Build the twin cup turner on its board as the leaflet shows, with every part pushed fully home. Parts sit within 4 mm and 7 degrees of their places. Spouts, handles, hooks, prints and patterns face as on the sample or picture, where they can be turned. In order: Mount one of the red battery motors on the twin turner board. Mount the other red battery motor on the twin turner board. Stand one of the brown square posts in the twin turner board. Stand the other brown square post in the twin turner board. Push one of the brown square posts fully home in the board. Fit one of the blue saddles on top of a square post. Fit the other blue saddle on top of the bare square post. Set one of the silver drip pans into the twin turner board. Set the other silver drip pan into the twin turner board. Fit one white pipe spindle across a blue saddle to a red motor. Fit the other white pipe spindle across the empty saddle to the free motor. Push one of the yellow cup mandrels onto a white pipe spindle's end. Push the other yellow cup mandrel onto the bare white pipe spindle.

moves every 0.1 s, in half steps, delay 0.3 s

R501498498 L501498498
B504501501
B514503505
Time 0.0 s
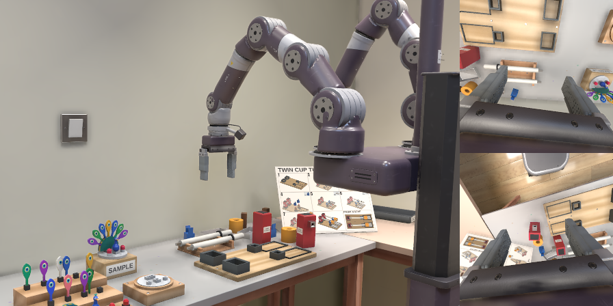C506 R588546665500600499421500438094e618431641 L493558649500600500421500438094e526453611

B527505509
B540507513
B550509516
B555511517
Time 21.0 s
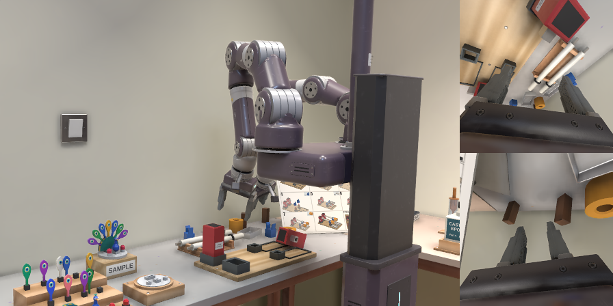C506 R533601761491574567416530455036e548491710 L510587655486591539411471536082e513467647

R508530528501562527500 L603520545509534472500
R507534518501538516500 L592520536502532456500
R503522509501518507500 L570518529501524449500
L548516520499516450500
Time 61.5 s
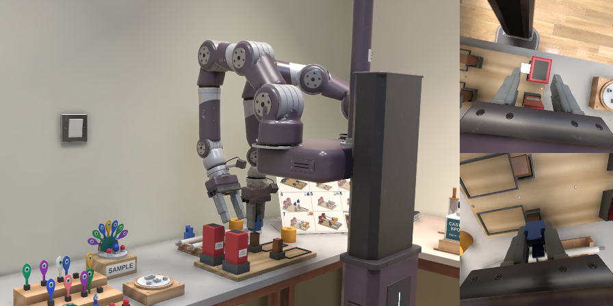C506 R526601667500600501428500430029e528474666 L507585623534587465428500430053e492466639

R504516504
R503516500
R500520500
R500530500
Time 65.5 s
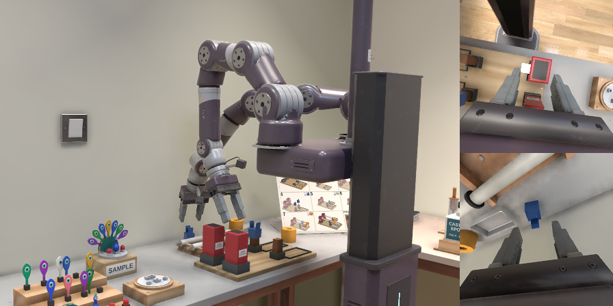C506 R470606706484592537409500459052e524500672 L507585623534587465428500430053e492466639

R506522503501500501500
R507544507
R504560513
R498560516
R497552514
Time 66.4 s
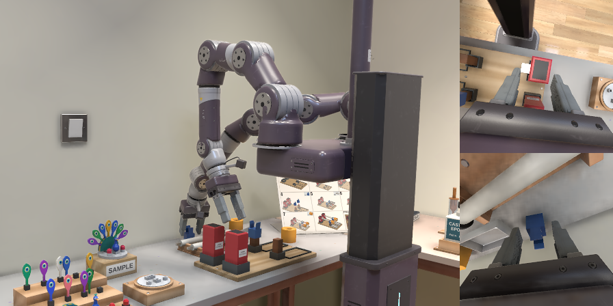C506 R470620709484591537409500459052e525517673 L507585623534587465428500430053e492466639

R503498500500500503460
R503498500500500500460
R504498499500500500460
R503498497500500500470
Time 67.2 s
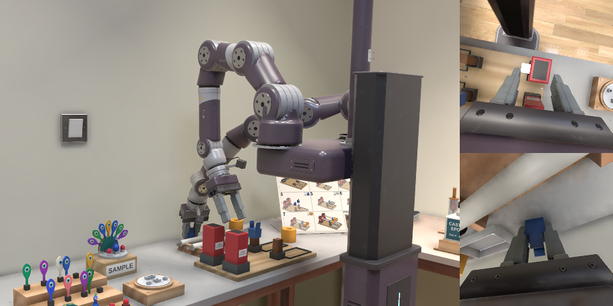C506 R470622709483591537409500459029e526520674 L507585623534587465428500430053e492466639

hold
hold
hold
R506498500
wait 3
R503474500
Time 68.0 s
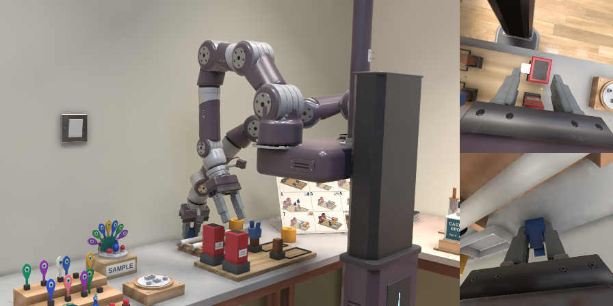C506 R470622709483591537409500459029e526520674 L507585623534587465428500430053e492466639

R501446499497500500500
R501414499493500499500
R504392499492500497500
R506376497490498496500
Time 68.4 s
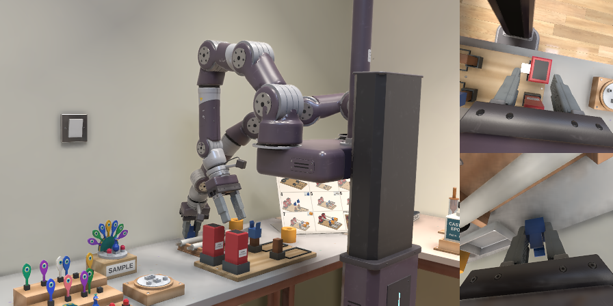C506 R470617709483591537409499459029e525514674 L507585623534587465428500430053e492466639

R509374494490496496500
R519378485490480496500
R533392473490458496500
R543426464492440494500
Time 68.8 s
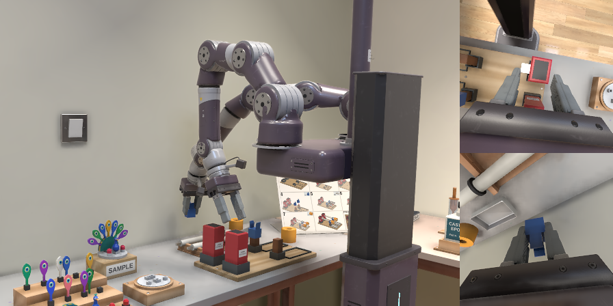C506 R470593709483594531410498457029e525489676 L507585623534587465428500430053e492466639

R551460455494428494500
R556484454497424491500
R557494455502422490500
R557500455503422489500
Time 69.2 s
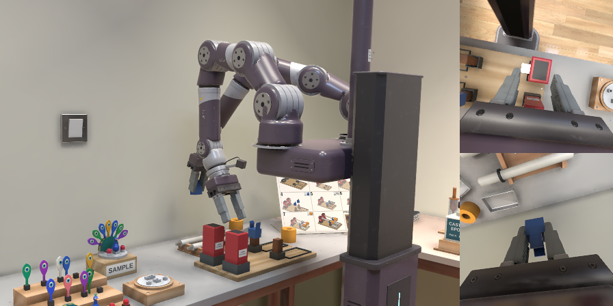C506 R477578703477595519428497431029e531471676 L507585623534587465428500430053e492466639

R557500455506424486500
R560500455507424482500
R561500457507422479500
R561500457506422477500
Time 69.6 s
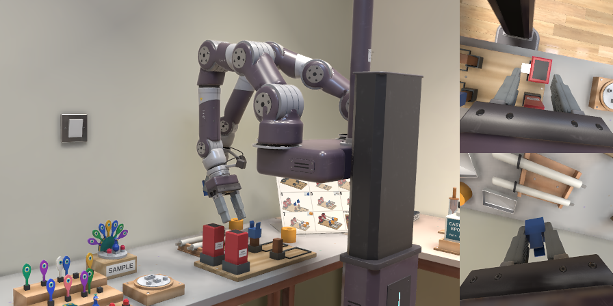C506 R488577693477597507476502403029e535462677 L507585623534587465428500430053e492466639

R560500458504424479500
R563500458503424477500
R561500460500424477500
R560498458499424482500
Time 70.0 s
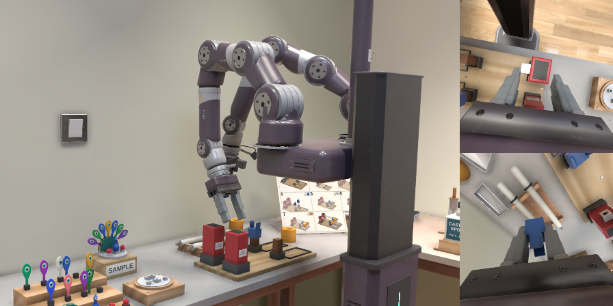C506 R502577683490599501539505408029e537458673 L507585623534587465428500430053e492466639

R558498457499424490500
R556500460500426500500
R553500460500424506500
R553498460501424510500
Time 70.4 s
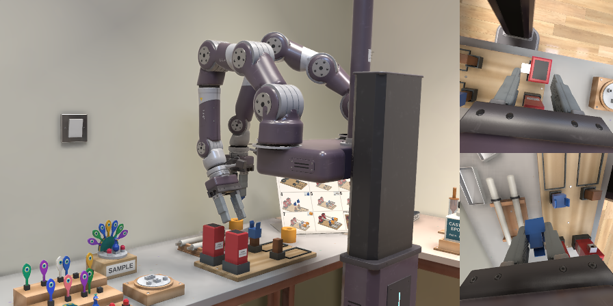C506 R513577675502600500579498438029e538456669 L507585623534587465428500430053e492466639

R553498460503424511500
R554502458504424507500
R554506458501424501500
R557516458497426491500
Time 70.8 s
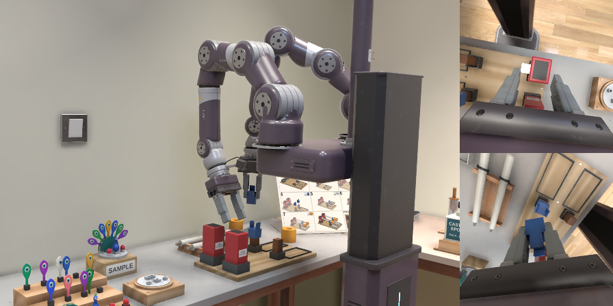C506 R525577666495600501600505497029e541452663 L507585623534587465428500430053e492466639

R556526460495432483500
R540528472492452483500
R524524485489474486500
R520524489487484487500
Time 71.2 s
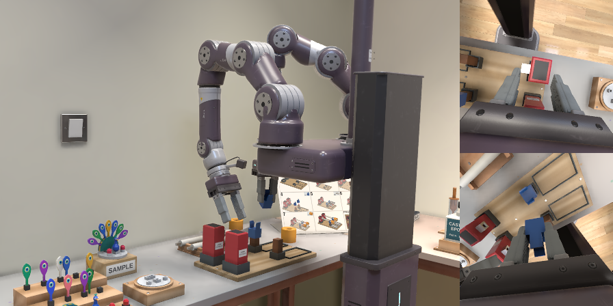C506 R535580658499600498590502543029e541452659 L507585623534587465428500430053e492466639

R517522489487486490500
R517518489487484490500
R514526489485484487500
R514546489476486481500
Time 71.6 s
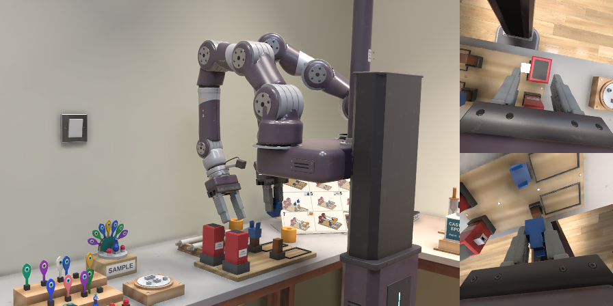C506 R540585655510599491580497561029e533458659 L507585623534587465428500430053e492466639

R517558492473490479500
R513552496479494484500
R509538497489498491500
R504516499494500497500
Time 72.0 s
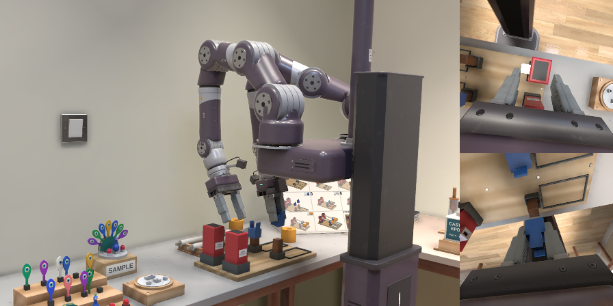C506 R543593652523595478572498569029e529467663 L507585623534588465428500430053e492466639

hold
R501498499
hold
hold
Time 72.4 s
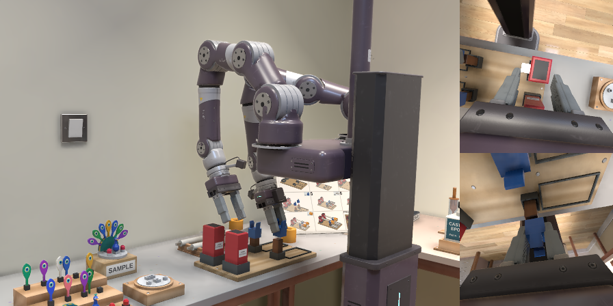C506 R544600651529591471571500570029e525478668 L507585623534587465428500430053e492466639

hold
hold
R499498499
hold
R501500499
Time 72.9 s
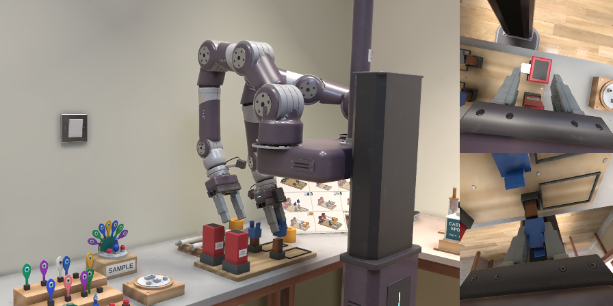C506 R544600651529591471571500570029e526478668 L507585623534587465428500430053e492466639

hold
hold
R500508497
R499516493
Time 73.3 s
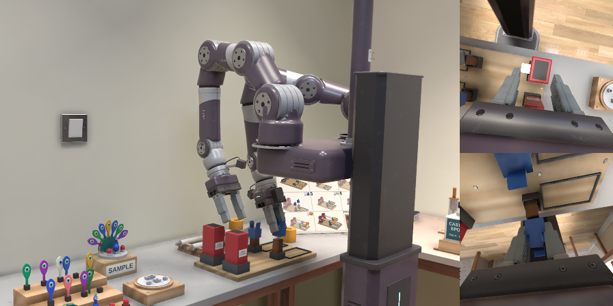C506 R544600651529591471571500570029e525478668 L507585623534587465428500430053e492466639

R500518494
R500518497500500500500
R503522500
R504528499
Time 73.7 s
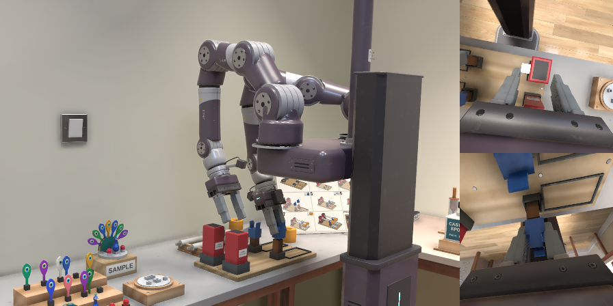C506 R544602651529591471571500570029e525480668 L507585623534587465428500430053e492466639

R504536499
R504542499
R506532497
R506526497
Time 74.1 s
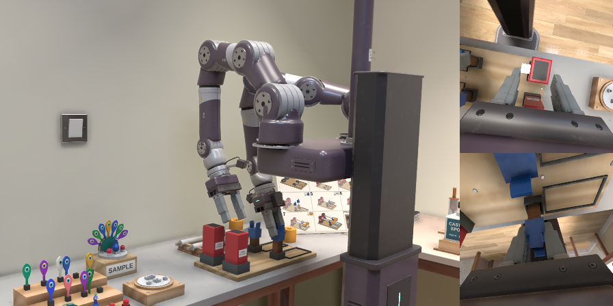C506 R543604651528591471571500570029e524483668 L507585623534588465428500430053e491467639

R506528497
hold
hold
R504514499501500501500
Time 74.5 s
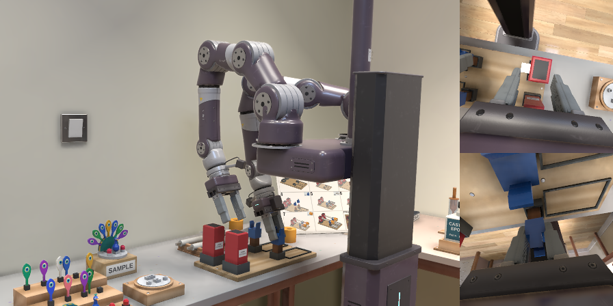C506 R543606651530591470571500570029e524485668 L507586623534587465428500430053e492467639

R503504500500500500512
R503500500
hold
hold
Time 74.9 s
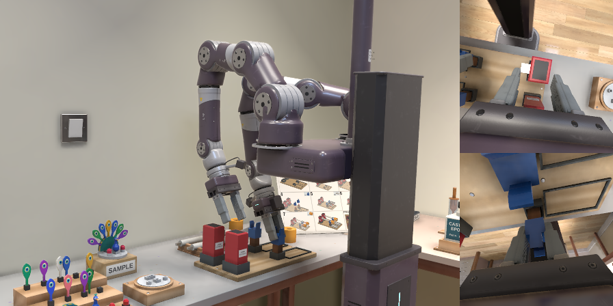C506 R543606651530591470571500570029e524485668 L507586623534587465428500430053e492467639

R500494500
R497474503
R493448507501502501500
R489418514499514504500
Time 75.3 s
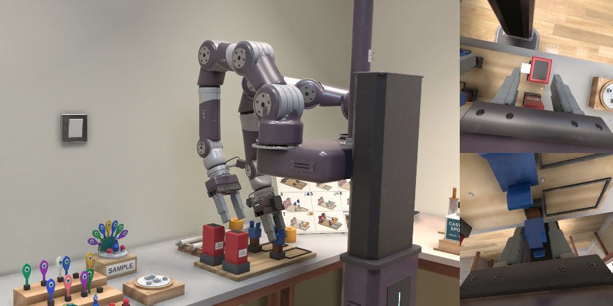C506 R543606651530591470571500570041e524484668 L507585623534587465428500430053e492466639

R487404521496530507500
R484424532489550514500
R484456544486564522500
R481472552486572528500
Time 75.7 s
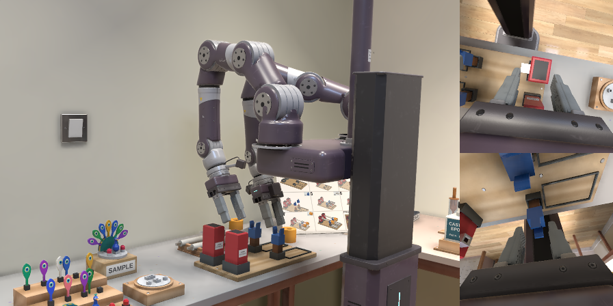C506 R541593653525591468576502565041e527474670 L507585623534587465428500430053e492466639

R478478558491572531488
R478486561503562531500
R481492566511552531500
R481496569515548530500
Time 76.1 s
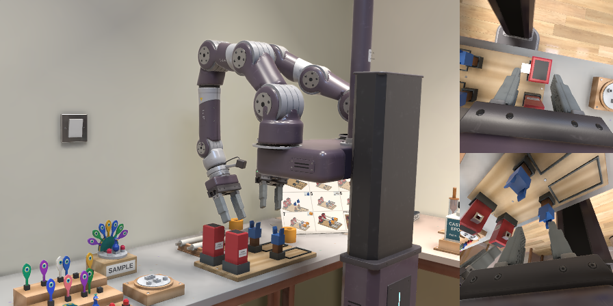C506 R536584662491589455595521522040e538463687 L507585624534587465428500430053e492466639

R482498576520546528500
R483500603534542520500
R485500630547540508500
R489504640544536482500
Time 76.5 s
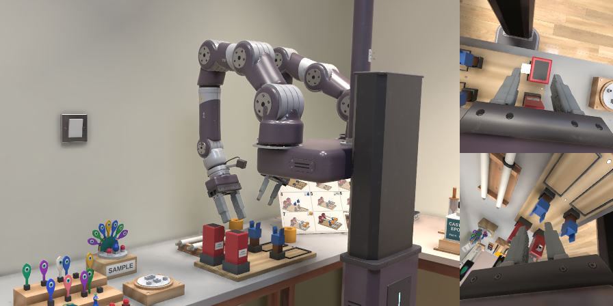C506 R532582677457586473590542488029e548464700 L507585623534587465428500430053e492466639

R493508639532534461500
R497516620512532449500
R502528602496532448500
R501546575482528456500
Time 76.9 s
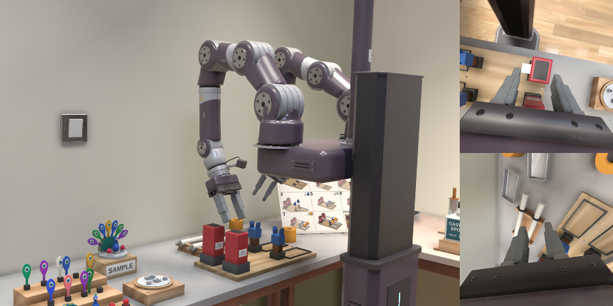C506 R530583705457590510587544477029e551463703 L507585624534587465428500430053e492466639

R497560554475522466500
R500572537480516480500
R504578524489512489500
R503570509
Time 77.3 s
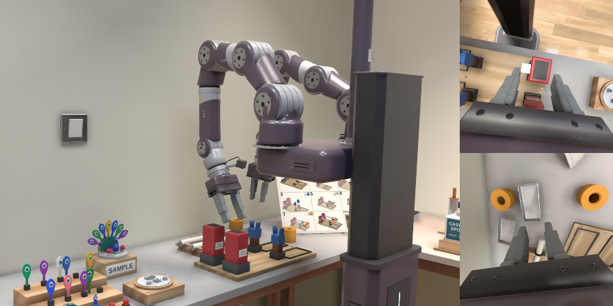C506 R530593725494600506589508455029e549470706 L507585624534588465428500430053e492466639

R501554501
R500530497501500499500
hold
hold
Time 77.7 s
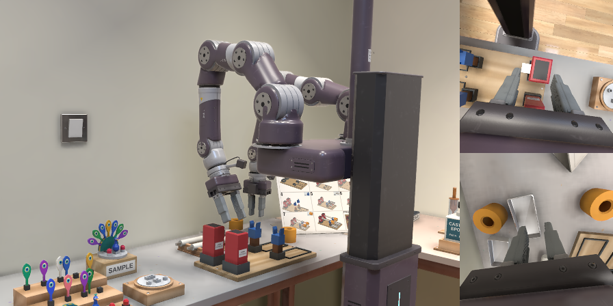C506 R530607728500600500587500450029e547483710 L507585624534587465428500430053e492466639

hold
R501518499
R503536497500500503500
R503546497
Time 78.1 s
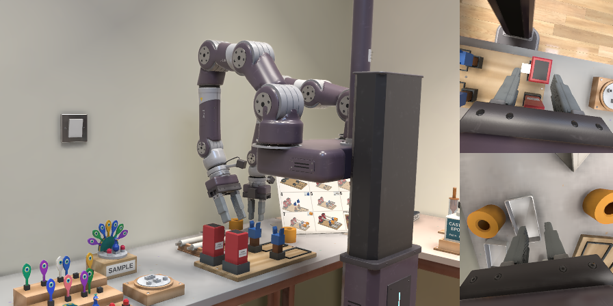C506 R530610728500600500587500450029e546487710 L507585623534587465428500430053e492466639

R503546497
R501542499
R501532499
R501516499
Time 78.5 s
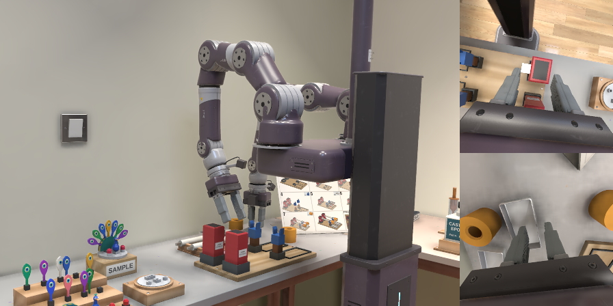C506 R530617728499600500587500450029e546493711 L507585624534587465428500430053e492466639

hold
hold
R501496499500500500471
hold
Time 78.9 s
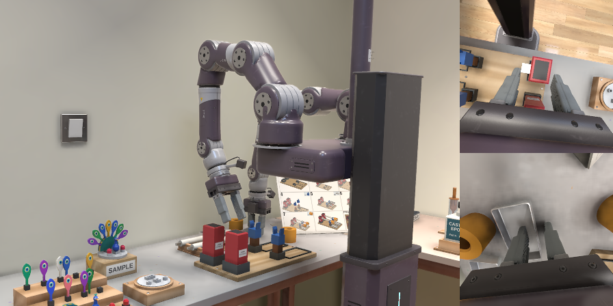C506 R531623728499600500587501450029e546500711 L507585624534587465428500430053e492466639

R501498499
hold
hold
hold
R500474497
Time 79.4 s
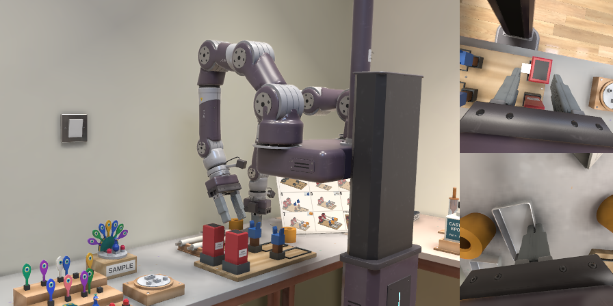C506 R531623728499600500587501450002e546500711 L507585624534587465428500430053e492466639

R503448492
R510430465500504500500
R519428434500510500500
R526444404500514500500
R534468386499518499500
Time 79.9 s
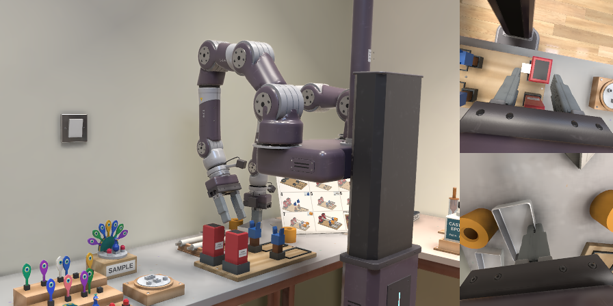C506 R531616727499600500586501450002e546494711 L507585624534587465428500430053e492466639

R535488379497518500500
R534498380497518500500
R531504394497516500500
R528510411499514499500
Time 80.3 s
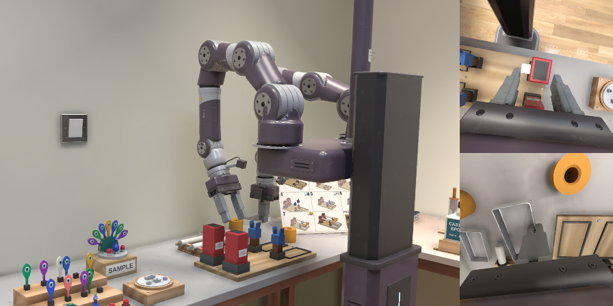C506 R537606707499600501580501441002e542480703 L507585623534587465428500430053e492466639

R522518425499512501500
R520524435499510501500
R516534453497508500500
R510538473
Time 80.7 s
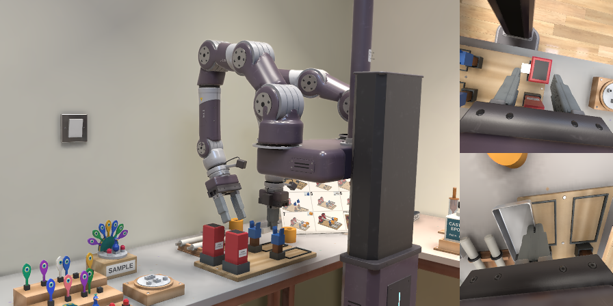C506 R543608686500600501573501432002e535481691 L507585623534587465428500430053e492466639

R504526490
hold
hold
hold
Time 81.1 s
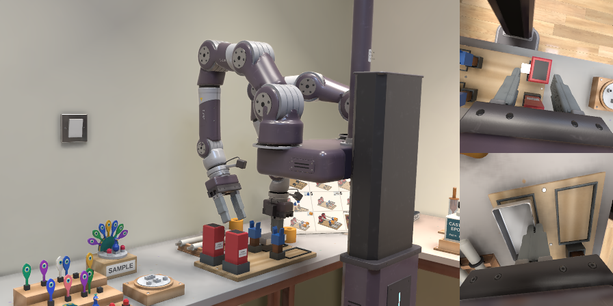C506 R545615678500600500570500429002e530489684 L507585623534587465428500430053e492466639

R501504499
R500512500
R500514500500502500500
R501510499
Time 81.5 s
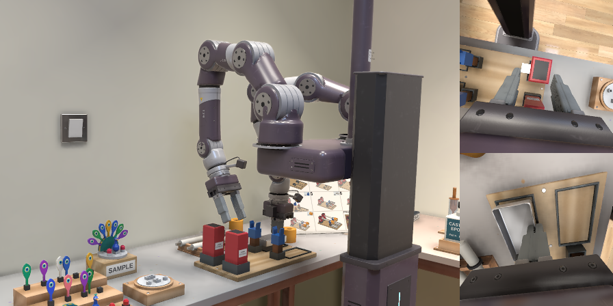C506 R545616678500600500570500429002e530491684 L507585623534587465428500430053e492466639

R501510499
R501510499
hold
hold
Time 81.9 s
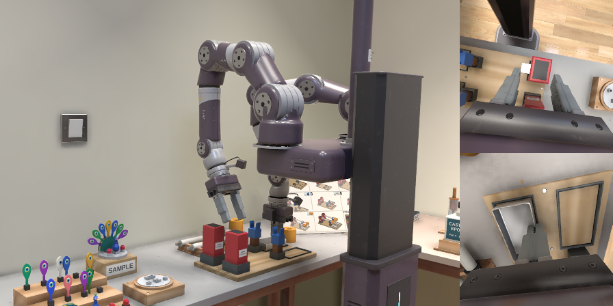C506 R545619678500600500569500428002e529494684 L507585623534587465428500430053e492466639

hold
R501500499500500500515
hold
hold
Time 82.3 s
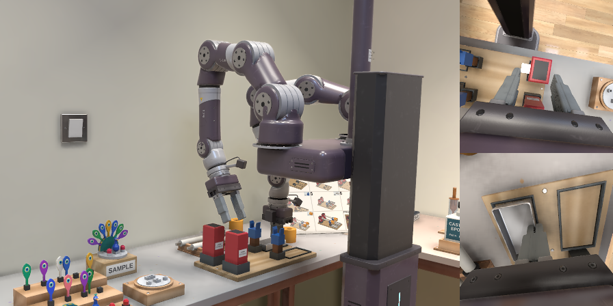C506 R545619678500600500570500428002e529494684 L507585623534587465428500430053e492466639

R501498499
R500494500
R497474503
R487454513
R457452542501502501500
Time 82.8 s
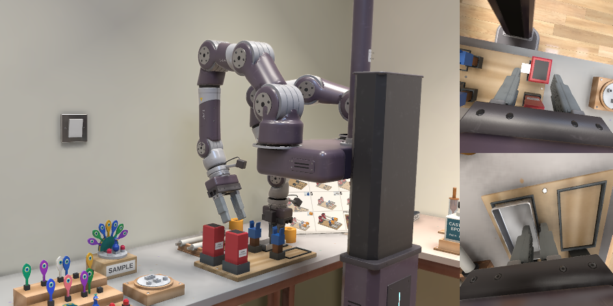C506 R545619678500600500570500428017e529495683 L507585623534587465428500430053e492466639

R436464563501506501500
R450480549
R481492518
hold
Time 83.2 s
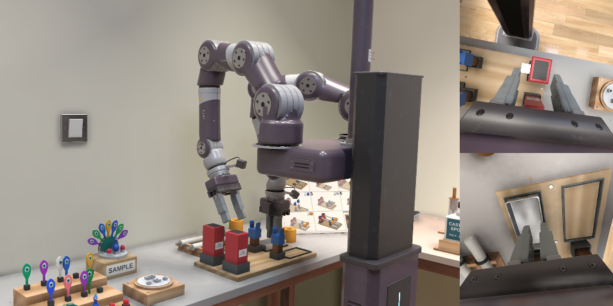C506 R539611684500600501569501427017e532484687 L507585623534587465428500430053e492466639

Re516498487
hold
R480496520500502500540
R441490557499506501540
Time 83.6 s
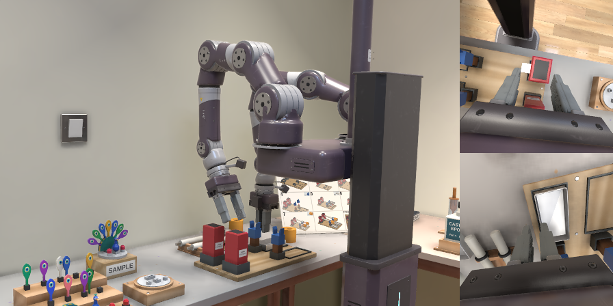C506 R534610688500600501568501426017e532483688 L507585624534587465428500430053e492466639

R413486583497506503540
R404486591494506506540
R404488585491504508540
R409488584491502508540
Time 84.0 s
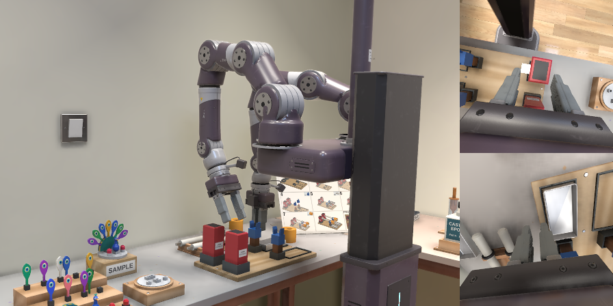C506 R528609693499600500566501425017e533482690 L507585623534588465428500430053e492466639

R414490578493500510517
R420494570494498511500
R434502556494498511500
R452512539496496510500
